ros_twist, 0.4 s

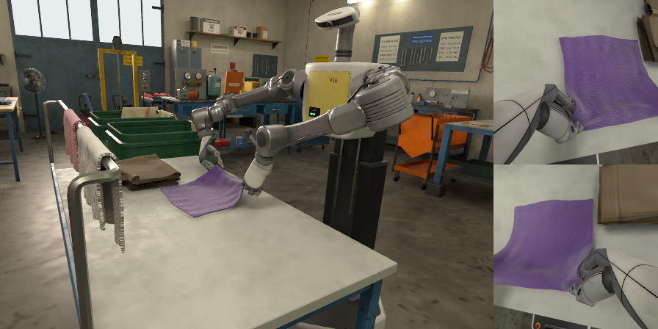R 454 -223 867, -56 61 -57, 65 -10 -75, 0, tips 19 53 131, 19 64 136, 4 57 133, -11 55 131. L 454 18 867, -56 -61 -57, -65 -11 75, 0, tips 18 -47 133, 25 -61 135, 4 -55 135, -11 -53 131. Base. Camera 1077 911 1236, -53 -81 -26, -84 54 4

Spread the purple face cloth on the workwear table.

right_twist: {linear: {x: -0.065, y: 0.000, z: -0.031}, angular: {x: 0.00, y: 0.07, z: 0.00}}
right_gripper: {position: 0.000}
right_thumb: {thumb_x: 0.000, thumb_y: 0.000, thumb_z: 0.000}
right_index: {index_x: 0.000, index_y: 0.000, index_z: 0.000}
right_middle: {middle_x: 0.000, middle_y: 0.000, middle_z: 0.000}
right_ring: {ring_x: 0.000, ring_y: 0.000, ring_z: 0.000}
left_twist: {linear: {x: -0.065, y: 0.000, z: -0.032}, angular: {x: 0.01, y: 0.04, z: 0.00}}
left_gripper: {position: 0.000}
left_thumb: {thumb_x: 0.000, thumb_y: 0.000, thumb_z: 0.000}
left_index: {index_x: 0.000, index_y: 0.000, index_z: 0.000}
left_middle: {middle_x: 0.000, middle_y: 0.000, middle_z: 0.000}
left_ring: {ring_x: 0.000, ring_y: 0.000, ring_z: 0.000}
cmd_vel: {linear: {x: 0.000, y: 0.000}, angular: {z: 0.000}}
